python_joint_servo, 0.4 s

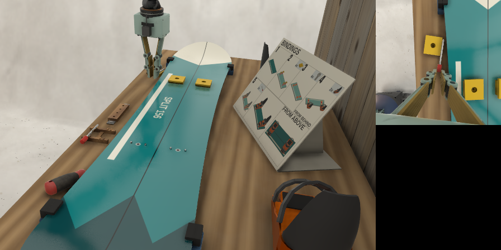R joints 55 50 78 4 49 -47, 593 -760 12, 8 -2 -100, -19 -98 0, 12. Torso joints 20. Base. Camera -760 -1088 483, 88 11 -46, 15 -99 7
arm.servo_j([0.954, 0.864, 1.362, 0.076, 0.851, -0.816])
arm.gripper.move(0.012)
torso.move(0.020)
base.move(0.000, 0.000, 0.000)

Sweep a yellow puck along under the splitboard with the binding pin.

arm.servo_j([0.997, 0.786, 1.458, 0.083, 0.845, -0.873])
arm.gripper.move(0.000)
